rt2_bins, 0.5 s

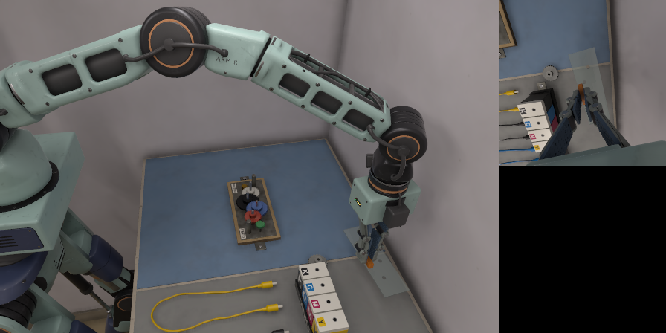R 684 -137 905, 0 0 -100, 99 16 0, 9. Camera 411 -572 1515, 8 76 -64, 99 -12 -2

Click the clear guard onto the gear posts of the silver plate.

0 117 140 153 128 128 202 255
